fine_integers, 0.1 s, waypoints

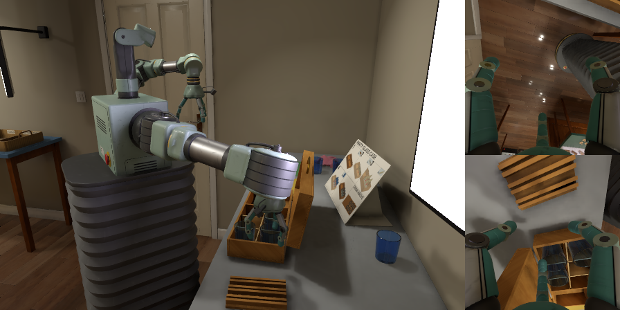R 317 -355 148, 0 0 -100, -2 100 0, 93, tips 0 -55 146, 47 27 147, -47 27 147. L 396 311 406, 0 0 -100, 0 -100 0, 142, tips 0 82 147, 71 -41 147, -71 -41 147. Base. Camera -229 -1033 670, 50 81 -29, 85 -53 -1
31710,-35455,14835,-308,31381,76,9347,0,-5500,14644,4721,2744,14668,-4729,2729,14657,39592,31099,40633,-31414,-5,19,14210,0,8201,14657,7109,-4105,14653,-7108,-4104,14653,0,0,0

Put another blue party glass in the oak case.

32896,-43128,14782,-81,31356,-84,9316,0,-5463,14641,4716,2737,14666,-4714,2784,14655,39649,31164,40605,-31410,-4,7,14210,0,8201,14657,7109,-4105,14653,-7108,-4104,14653,5,-52,7
